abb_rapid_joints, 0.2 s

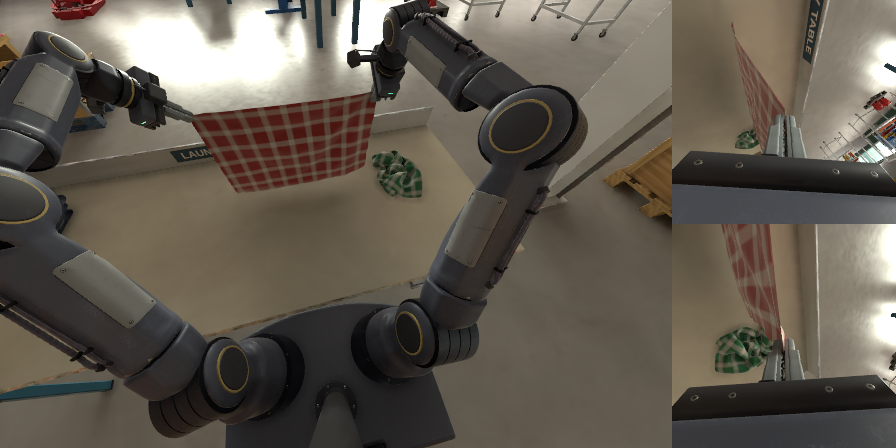R joints 3 31 16 59 -34 63 -78, 662 -252 1223, 53 0 -85, 85 0 53, 2. L joints 10 34 9 50 7 68 71, 664 259 1225, 47 -45 -76, 85 -1 53, 2. Torso joints 569. Base. Head -12 57. Camera 42 -14 1569, 53 -11 -84, -20 -98 0
T_ROB_R: MoveAbsJ [2.6,31.3,16.3,59.0,-34.5,63.1,-78.2], vmax, fine, tool0;
T_ROB_R: g_MoveTo 2.0;
T_ROB_L: MoveAbsJ [10.4,34.0,8.5,50.5,7.5,68.1,70.7], vmax, fine, tool0;
T_ROB_L: g_MoveTo 2.0;
Set_torso [569.4];
Set_base [0.0,0.0,0.0];
Set_head [-11.6,57.4];

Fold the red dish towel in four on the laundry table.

T_ROB_R: MoveAbsJ [2.5,31.0,16.4,58.5,-34.5,63.0,-78.3], vmax, fine, tool0;
T_ROB_R: g_MoveTo 0.3;
T_ROB_L: MoveAbsJ [10.2,34.0,8.6,49.5,7.5,68.5,70.8], vmax, fine, tool0;
T_ROB_L: g_MoveTo 0.0;
Set_base [0.0,0.2,0.0];
